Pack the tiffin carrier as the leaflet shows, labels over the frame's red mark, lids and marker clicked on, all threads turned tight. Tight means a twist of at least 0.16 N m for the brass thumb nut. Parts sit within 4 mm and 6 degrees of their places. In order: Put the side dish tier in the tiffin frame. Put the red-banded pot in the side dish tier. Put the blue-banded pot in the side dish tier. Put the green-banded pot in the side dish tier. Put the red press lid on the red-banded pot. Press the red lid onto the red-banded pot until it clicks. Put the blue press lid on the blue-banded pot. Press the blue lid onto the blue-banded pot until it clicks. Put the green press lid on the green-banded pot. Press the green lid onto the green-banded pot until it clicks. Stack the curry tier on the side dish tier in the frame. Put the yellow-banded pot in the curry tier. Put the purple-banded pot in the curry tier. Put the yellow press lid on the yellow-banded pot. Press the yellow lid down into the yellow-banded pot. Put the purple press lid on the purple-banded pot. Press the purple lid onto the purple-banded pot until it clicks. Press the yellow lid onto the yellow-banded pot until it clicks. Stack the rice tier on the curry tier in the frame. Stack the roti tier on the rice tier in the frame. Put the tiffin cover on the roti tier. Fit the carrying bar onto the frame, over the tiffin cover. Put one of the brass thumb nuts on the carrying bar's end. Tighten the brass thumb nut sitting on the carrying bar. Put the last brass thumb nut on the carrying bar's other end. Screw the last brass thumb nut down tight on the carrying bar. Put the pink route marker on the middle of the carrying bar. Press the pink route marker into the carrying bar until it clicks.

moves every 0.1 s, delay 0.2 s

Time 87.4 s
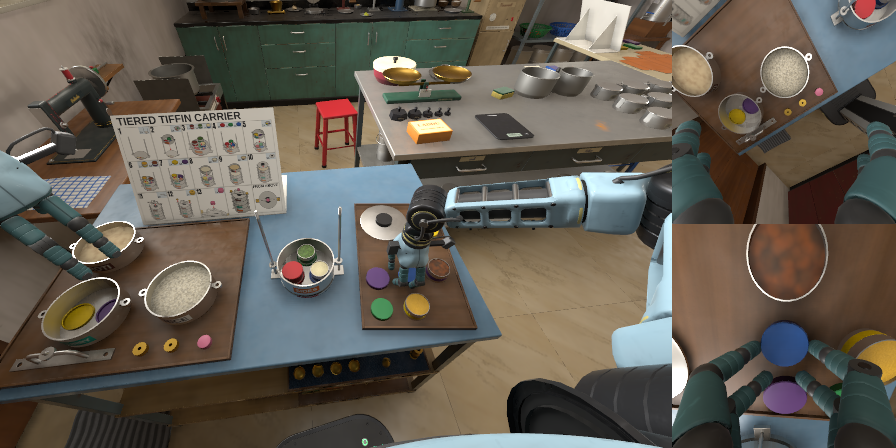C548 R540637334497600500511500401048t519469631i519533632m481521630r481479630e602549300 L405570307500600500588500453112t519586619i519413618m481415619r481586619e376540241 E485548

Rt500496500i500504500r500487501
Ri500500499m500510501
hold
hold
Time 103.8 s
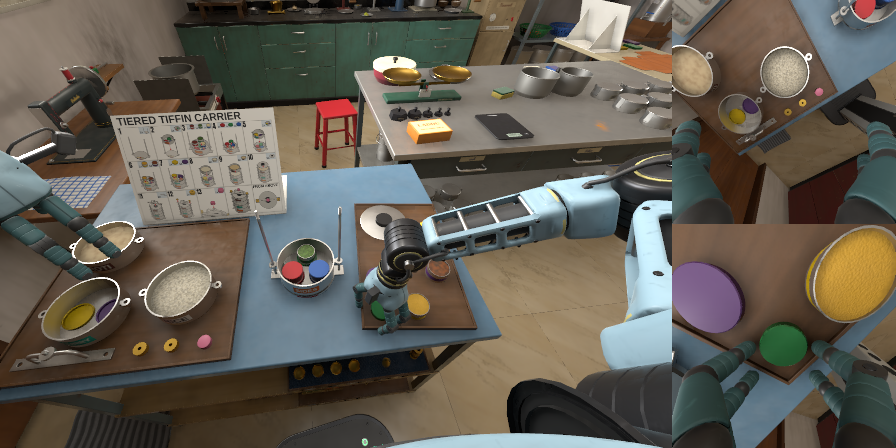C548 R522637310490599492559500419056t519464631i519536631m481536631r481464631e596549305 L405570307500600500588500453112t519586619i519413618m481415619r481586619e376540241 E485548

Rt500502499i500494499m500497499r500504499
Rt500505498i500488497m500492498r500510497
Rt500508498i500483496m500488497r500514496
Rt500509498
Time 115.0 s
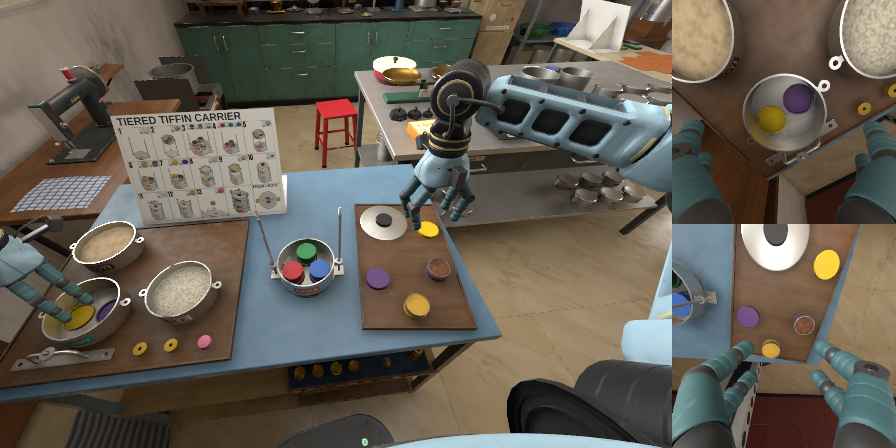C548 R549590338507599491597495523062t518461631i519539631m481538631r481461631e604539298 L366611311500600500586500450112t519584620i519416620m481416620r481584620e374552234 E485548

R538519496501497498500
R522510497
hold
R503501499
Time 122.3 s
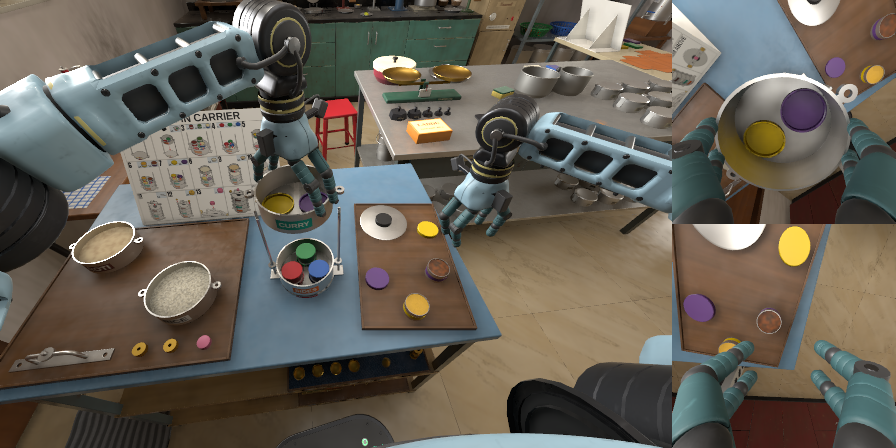C548 R568599337510599492596493528062t518461631i519539631m481538631r481461631e614546284 L482573339500600500581500441112t519570628i519427627m481427627r481572627e428531285 E485548

L498523497
L498518498t499473507i501544508m501542508r501459507
L499513498
hold
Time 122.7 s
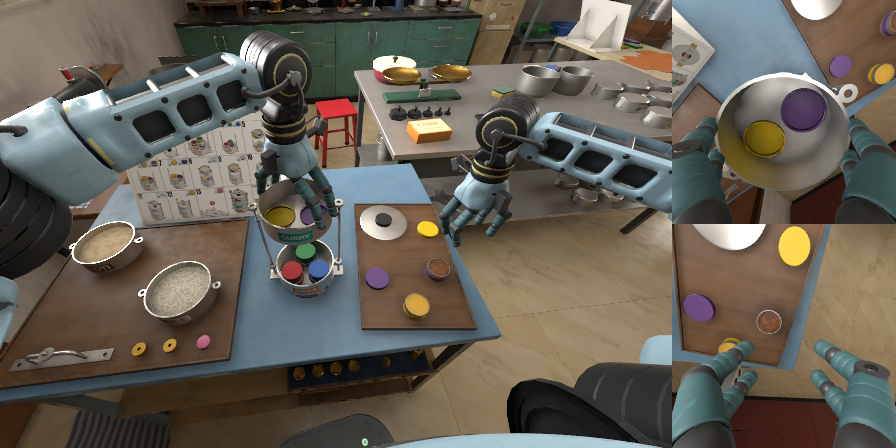C548 R568599337510599492596493528062t518461631i519539631m481538631r481461631e614546284 L481581338500600500581500441112t519570628i519427627m481427627r481572627e427534285 E485548

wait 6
L498499498
hold
hold
hold
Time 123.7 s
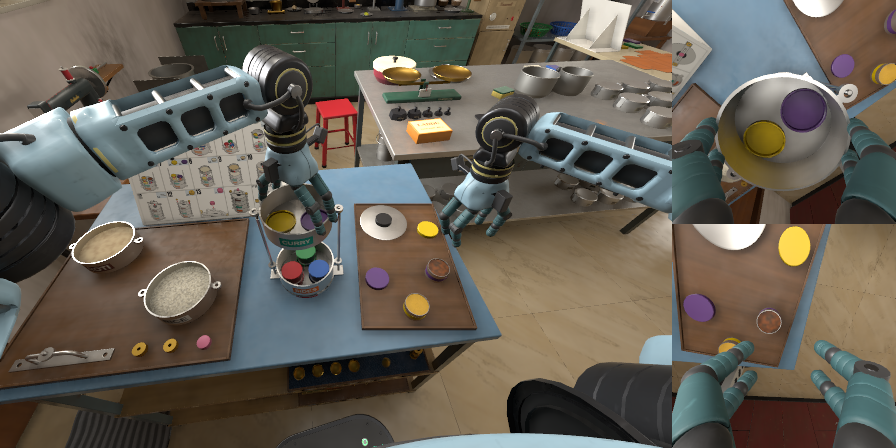C548 R568599337510599492596493528062t518461631i519539631m481538631r481461631e614546284 L481584338500600500581500441112t519570628i519427627m481427627r481572627e426536286 E485548

L499513498
L499528498
L499543499
L498550499
L499554498
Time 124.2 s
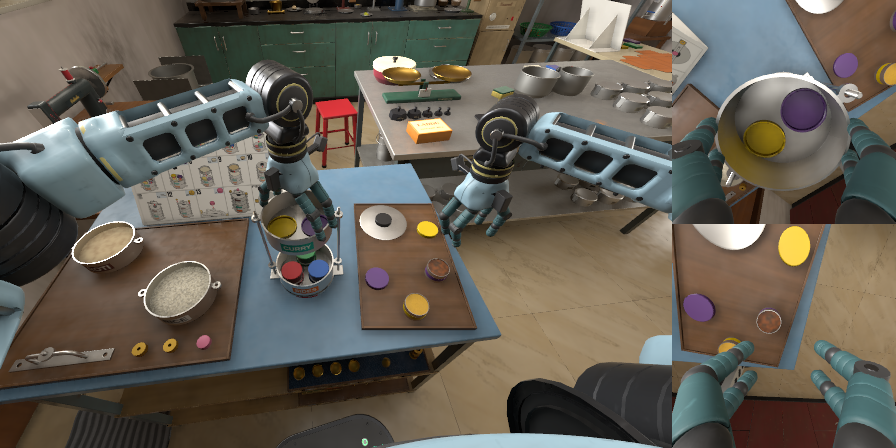C548 R568599337510599492596493528062t518461631i519539631m481538631r481461631e614546285 L481588338500600500581500441112t519570628i519427627m481427627r481572627e425538286 E485548

L499553498
L499546498
L499537498
L499526498
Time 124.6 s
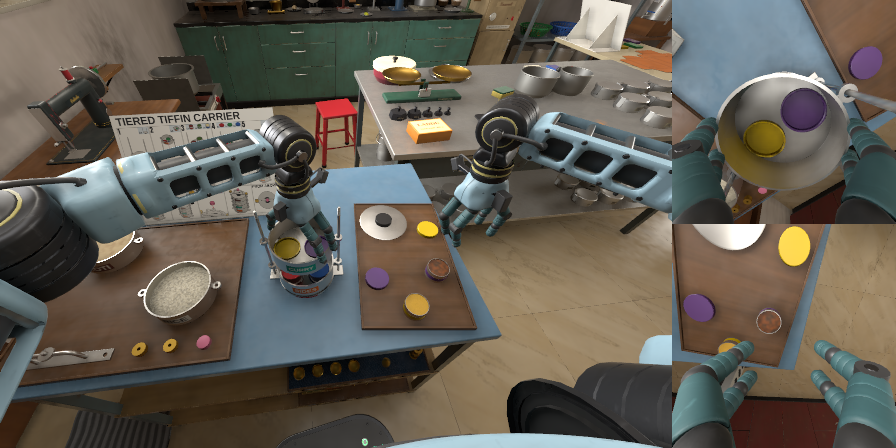C548 R568599337510599492596493528062t518461631i519539631m481538631r481461631e614546285 L481606338499600499581500441112t519570628i519427627m481427627r481572627e424546287 E485548

L499518498t499472507i501544508m501541508r501460508
L498510499
hold
hold
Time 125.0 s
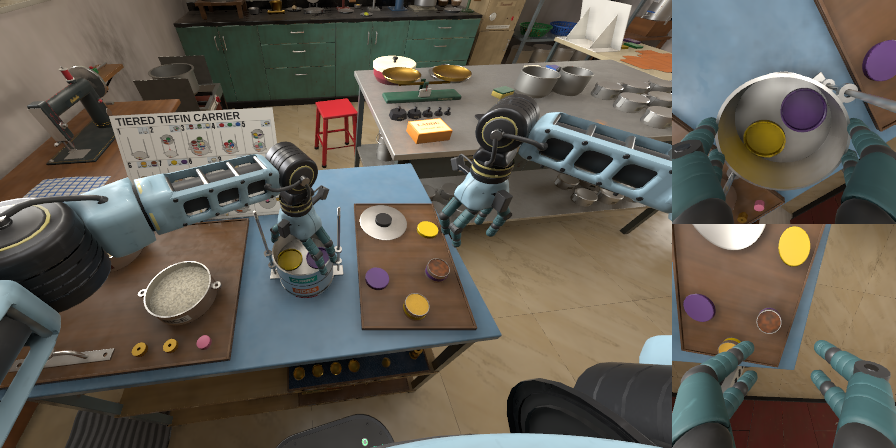C548 R568599337510599492596493528062t518461631i519539631m481538631r481461631e614546284 L481617338500600500581500441112t519570628i519427627m481427627r481572627e425551287 E485548

Lt499479506i501533508m501531508r501470507
L499500499t500493503i500511504m500510504r500490504
Lt500501499i500499499m500499499r500501499
Lt500503498i500497498m500497498r500503498
Lt500504497i500495497m500495497r500504497
Lt500513492i500488492m500488492r500513492
Lt500513493i500489494m500489494
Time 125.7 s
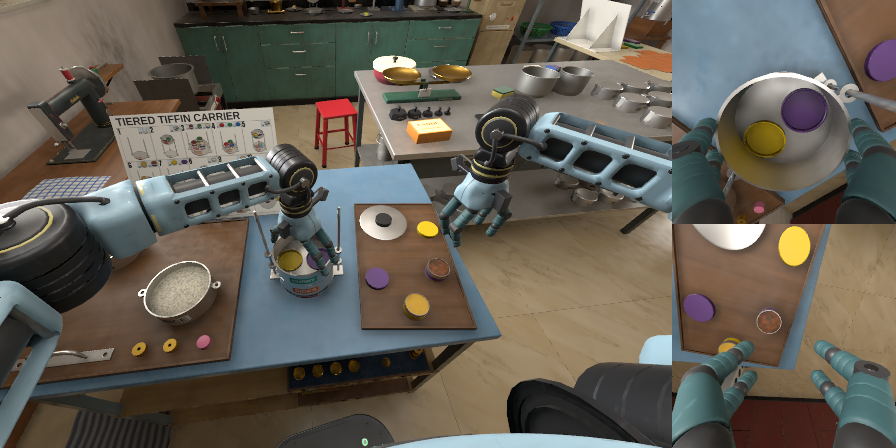C548 R568599337510599492596493528062t518461631i519539631m481538631r481461631e614546285 L481618338500600499581500441112t519573626i519425625m481425625r481575626e425552287 E485548

Lt500509495r500508495
R496502495 L499493498i500497498m500497498
R489509485 L499480498
R479518472 L499462499
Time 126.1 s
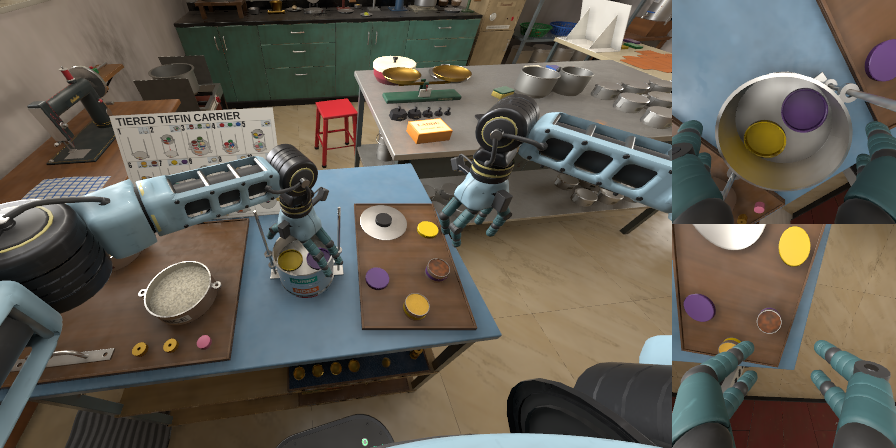C548 R568599337510599492596493528062t518461631i519539631m481538631r481461631e614546285 L481618338500600500581500441112t519586619i519414619m481414619r481586619e425552287 E485548

R469528458e500502498 L499442499
R462535449 L499429499
R459537445 L497422498
R462534448 L491427496t500499501i500502502m500502502r500498502
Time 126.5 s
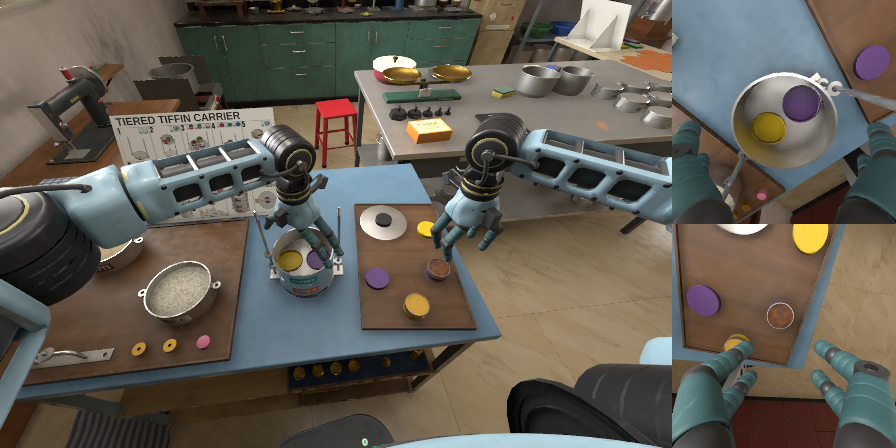C548 R562605329510599492596492528062t518461631i519539631m481538631r481461631e614547284 L481607338500600500581500441112t519587618i519414619m481414619r481586619e424547287 E485548

R469527458 L478440493499499500500t500495503i500507505m500507505r500493505
R478519471 L461459490t500499501i500502502m500502502r500498502
R487510483 L442478486t500495503i500508504m500508504r500492504e455490480
L428493483500499500500t500500499i500498498m500498498r500502498
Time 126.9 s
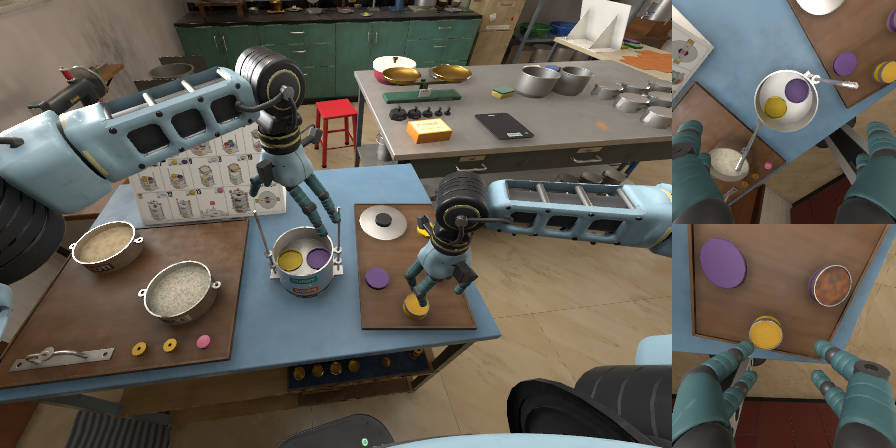C548 R549617312511599493596492528062t518461631i519539631m481538631r481461631e612548288 L478582338500600500581500441112t519585620i519416620m481416620r481584620e423536285 E485548

R498500497 L420502480t500498501i500501500m500501500r500499500
L419509479499498500500t500502498i500496497m500496497r500504497
L420516480
L422523481
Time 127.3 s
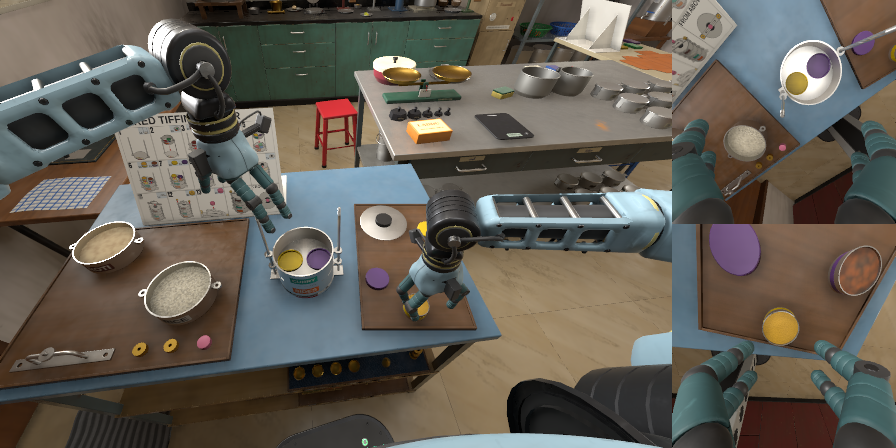C548 R546620308510599492596493528062t518461631i519539631m481538631r481461631e611549289 L460577334500600501581500442112t519582621i519419622m481419622r481581622e404534276 E485548

L424532481499499501500
L427537482
L432540482499498501500e473516462
L440537484
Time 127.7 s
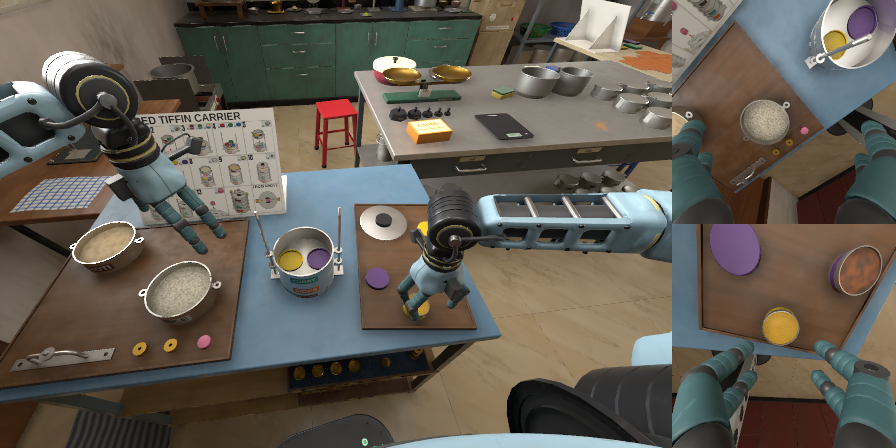C548 R546620308510599492596493528062t518461631i519539631m481538631r481461631e612549289 L432582327501600500582499443112t519582621i519416620m481416620r481584620e388540262 E485548

L453529488
L468520492
L483510495
hold
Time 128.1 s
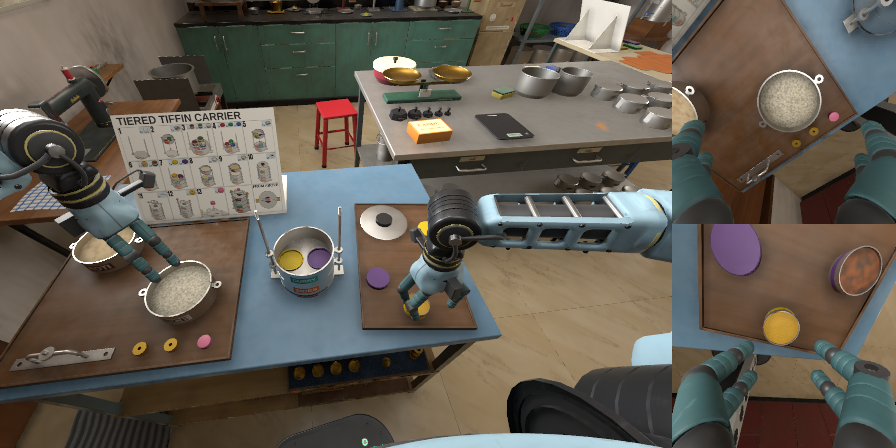C548 R546620308510599492596493528062t518461631i519539631m481538631r481461631e612549289 L408597322501600500583499445112t519582621i519416620m481416620r481584620e380545250 E485548

hold
hold
hold
hold
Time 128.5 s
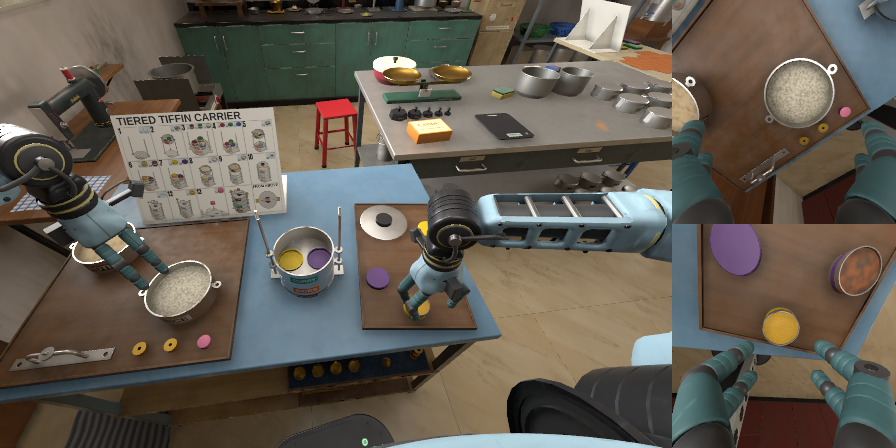C548 R546620308510599492596493528062t518461631i519539631m481538631r481461631e612549289 L403599321500600500583500445112t519582621i519416620m481416620r481584620e378546248 E485548

L501500499
R499500499 L502500500
hold
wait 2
R500510500
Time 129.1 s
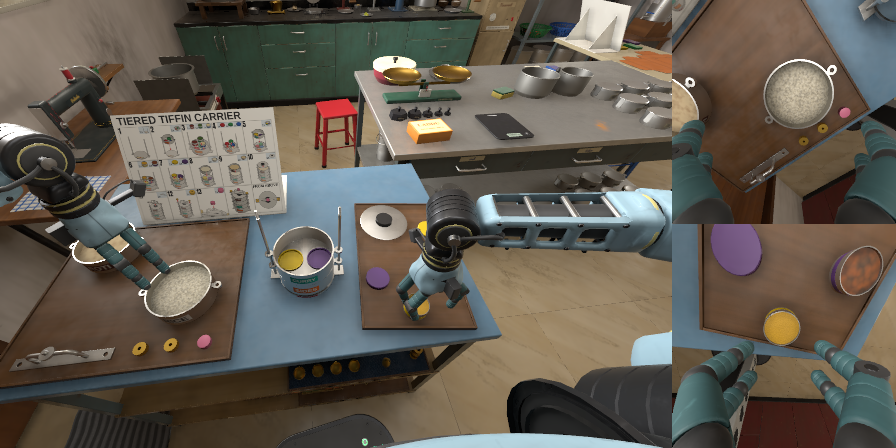C548 R546620308510599492596493528062t518461631i519539631m481538631r481461631e611549290 L403599321500600500583500445112t519582621i519416620m481416620r481584620e378546248 E485548

R500520500
R500526500
R500526499
R501523499
